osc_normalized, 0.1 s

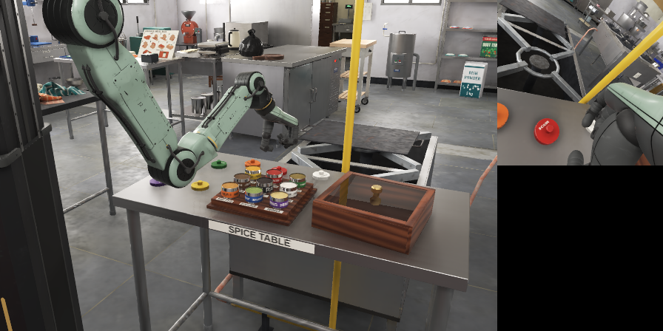R 523 426 98, 0 0 -100, 88 47 0, 26, tips 22 25 129, 22 87 131, 8 52 90, -13 48 79. Base. Camera 331 -898 558, 7 93 -36, 100 -7 0

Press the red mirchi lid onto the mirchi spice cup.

[0.016, 0.059, -0.027, -0.005, 0.004, 0.014, 0.71, 0.001, 0.015, 0.001, 0.000, -0.006, 0.001, 0.000, 0.000, 0.000, 0.000, 0.000, 0.000, 0.000, 0.000, 0.000]
